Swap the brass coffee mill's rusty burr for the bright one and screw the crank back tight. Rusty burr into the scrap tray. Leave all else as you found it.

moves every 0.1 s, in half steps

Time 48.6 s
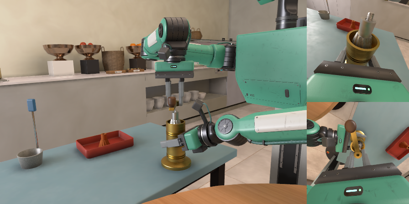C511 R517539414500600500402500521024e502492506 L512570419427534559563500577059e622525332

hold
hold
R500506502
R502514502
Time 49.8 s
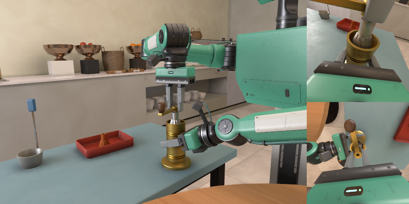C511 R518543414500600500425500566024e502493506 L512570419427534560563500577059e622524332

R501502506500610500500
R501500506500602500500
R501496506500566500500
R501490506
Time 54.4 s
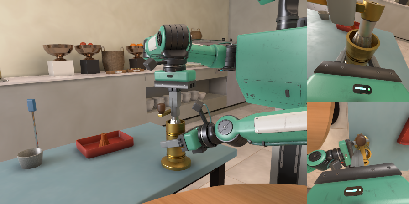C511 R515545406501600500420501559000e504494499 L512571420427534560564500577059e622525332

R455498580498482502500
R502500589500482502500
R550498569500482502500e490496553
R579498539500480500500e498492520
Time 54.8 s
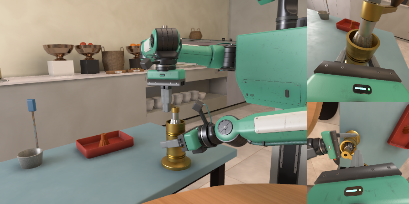C511 R513545422500600499412500548000e500495514 L512571420427534560564500577059e622524332

R583498488500480500500
R569500450502482498500
R536500430502484498500
R502500435500486500500
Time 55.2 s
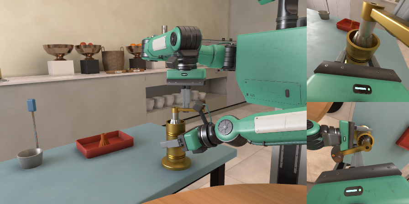C511 R526545414500600500407500536000e502494504 L512571420427534560563500577059e622525332

R482500453498490500500
R480496471498492500500
R488486489
R500474502
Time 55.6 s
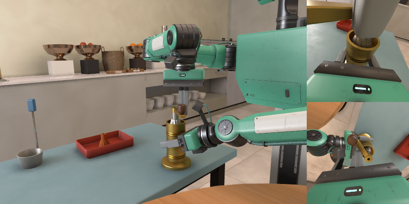C511 R523544407500600500405500530000e504494498 L512571420427534560564500577059e622525332

R499464512
R492462517
R480470524
R473480531500500500540
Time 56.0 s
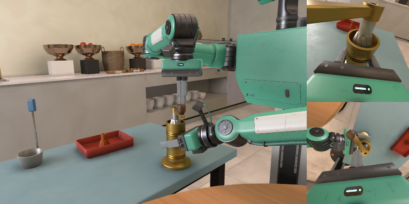C511 R522537410500600500405500530000e504491501 L512571420427534560564500577059e622525332

R475490529500500500540
R483496521500500500535
R491500510
hold
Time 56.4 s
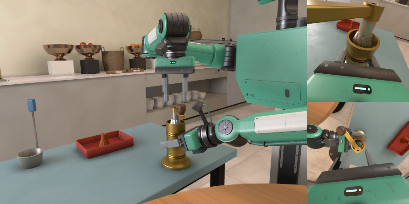C511 R518536414500600499405500530045e502490506 L512571420427534560563500577059e622525332

hold
hold
R502514502500496500497
R502530502500492500500
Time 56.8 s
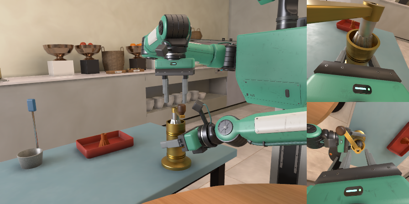C511 R518538414500600500404500528042e502491506 L512571420427534560563500577059e622525332

R500536502500492500496
R500530500500492500500
R502518500
R502508502
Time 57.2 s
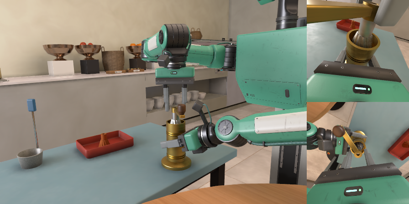C511 R518543414500600500403500524040e502495505 L512571420427534560563500577059e622525332

hold
hold
R500498502500500500460
hold
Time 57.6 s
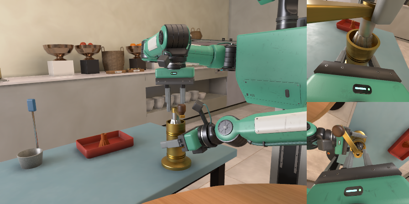C511 R518544414500600500403500524023e502495506 L512571420427534560563500577059e622525332

hold
hold
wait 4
R500498502500532500500e501494496
R500498502500566500500
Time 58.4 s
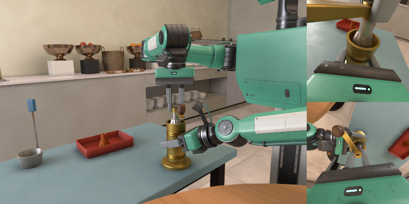C511 R518544414500600500405500532022e502494506 L512571420427534560564500577059e622525332

R500498502500580500500
R500498502500580500500
R499498504500580500500e502490498
R499498504500582500500
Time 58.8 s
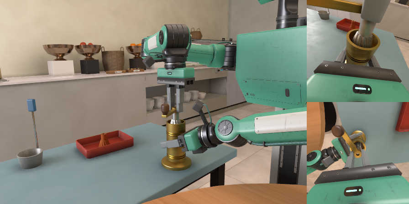C511 R518544414500600500439500579022e502492506 L512571420427534560563500577059e622525332

R499498504500582500500
R501498504502582500500
R501498504502580500500
R501498506500580500500
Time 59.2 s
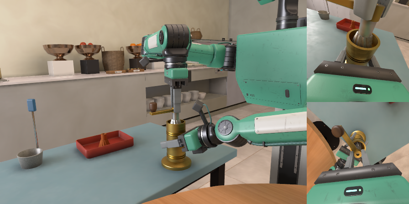C511 R518544414500600500494500600022e502491506 L512571420427534560563500577059e622525332

R501498506500582500500e502488500
R501498506502582500500
R503498507502580500500
R503498507502580500500
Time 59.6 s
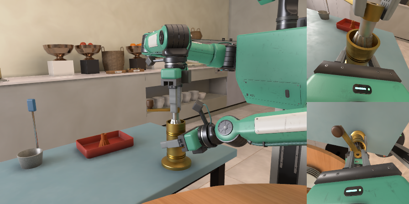C511 R518544414500600500551500586022e503489506 L512571420427534560563500577059e622525332

R503498507502582498500
R503498507502582498500
R505498505502580498500e503488497
R505498505502580498500
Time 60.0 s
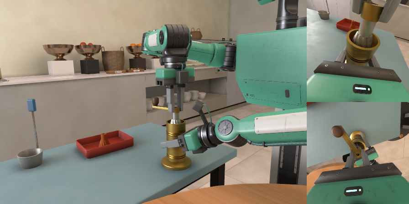C511 R518544414500600499590500543022e503487506 L512571420427534560563500577059e622525332

R505498505502580498500
R505498505502580498500
R505498505502580498500
R505498505502582498500e505484497
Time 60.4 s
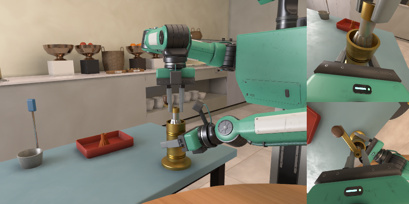C511 R518544414500600500599500486022e503484506 L512571420427534560563500577059e623525332

R507498506500582498500
R507498504500580498500
R505498503502580498500
R502498502500494500500 L502498502500500500500
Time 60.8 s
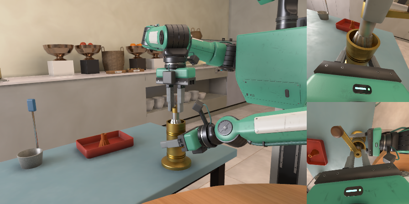C511 R518544414499600500575500434023e504481506 L512571420428533561565500576059e622524332

R502498502
hold
hold
hold
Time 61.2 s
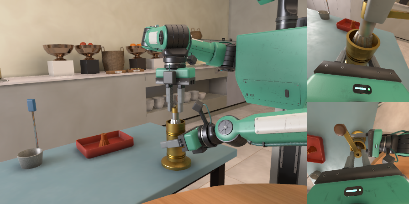C511 R518544414499600499584500446023e504482506 L512571420427534559563500578059e623526332

R502498500500510500500
R502498500500522500500
R502498500500530500500
R503498503500528500500
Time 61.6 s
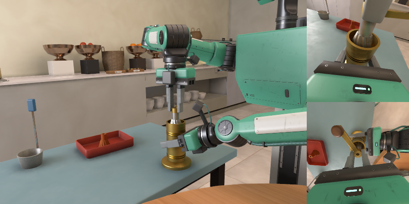C511 R518544414499600500577500436023e504482506 L512571420428533561564500577059e622524332

R502498502498522500500
hold
R504498501500506500500
hold
hold
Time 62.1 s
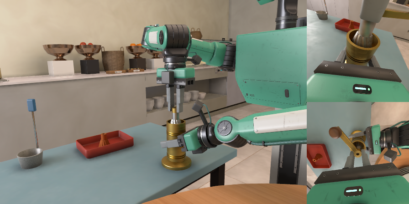C511 R518544414499600499572500430023e504481506 L512571420429533562565500576059e622523332

R502498500500504500527
hold
L500498500
R502498502
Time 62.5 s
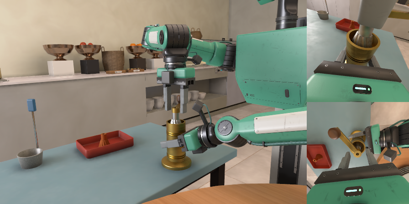C511 R518544414499600499571500429050e504481506 L512571420428533561564500577059e622524332

R502490502 L500498500500498500535
R502476502
R502454502 L507496497
R502432502 L516492491
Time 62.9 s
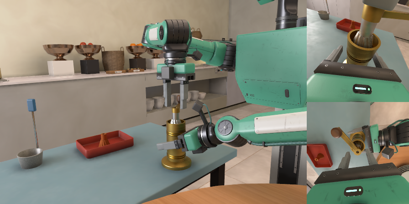C511 R518539414499600499571500429050e505479506 L512571419427533560564500577094e623525332

R502418502e512460501 L529486480
R503414503 L544480469
R503428503 L557474457
R502448502 L564470451
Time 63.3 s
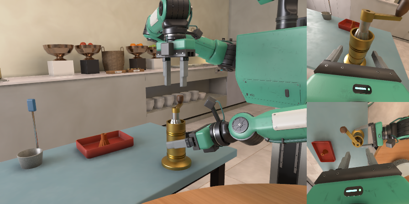C511 R518522414499600499571500429050e507471507 L521567413427533560563500577094e632519327

R502470502 L565468449
R500486502 L557472456
L546478467
L532484478
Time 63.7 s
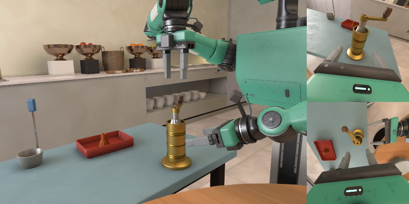C511 R518519414499600499571500429050e508469507 L533561403427533560563500577094e644506323

L519490488
hold
hold
hold
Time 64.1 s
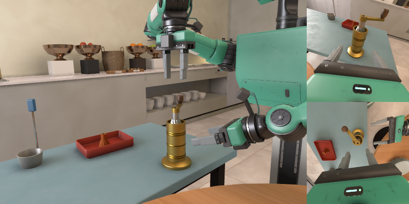C511 R518519414499600499571500429050e508469507 L535560401427533560563500577094e647503323

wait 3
R501498504
R501498506
hold
hold
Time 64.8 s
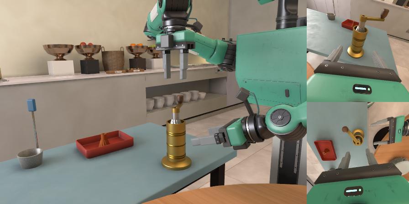C511 R518519415499600499571500429050e508469507 L535560401427533560563500577094e647503323

hold
hold
hold
hold
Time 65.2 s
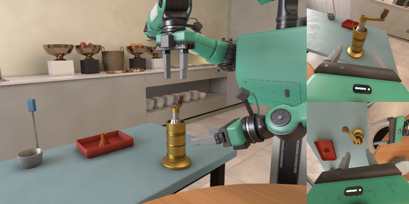C511 R518519415499600499571500429050e508469507 L535560401427533560563500577094e647503323

hold
hold
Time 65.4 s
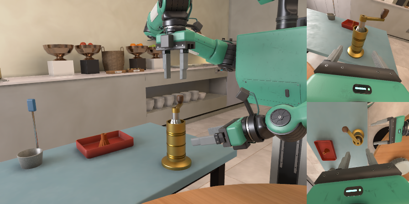C511 R518519415499600499571500429050e508469507 L535560401427533560563500577094e647503323

hold
hold
hold
hold
hold
hold
hold
hold
R502498502
done
